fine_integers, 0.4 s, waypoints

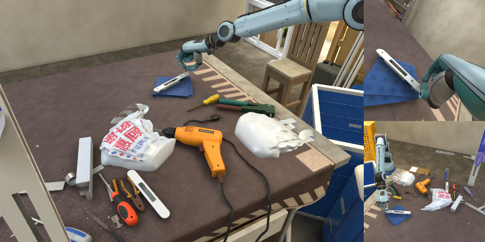R 39 -869 63, -6 -25 -97, -15 -95 25, 0, tips 21 46 128, 22 64 130, 8 52 81, -12 49 71, -25 48 65. Camera 1077 -539 627, -74 -25 -62, -32 95 0
3869,-86917,6259,28764,-2324,-522,0,2075,4566,12817,2214,6435,13007,802,5224,8098,-1166,4895,7148,-2546,4823,6476

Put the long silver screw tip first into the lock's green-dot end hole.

3869,-86932,5896,28764,-2326,-515,0,2103,4779,12737,2333,6065,12769,797,5233,8122,-1176,4897,7140,-2494,4794,6525
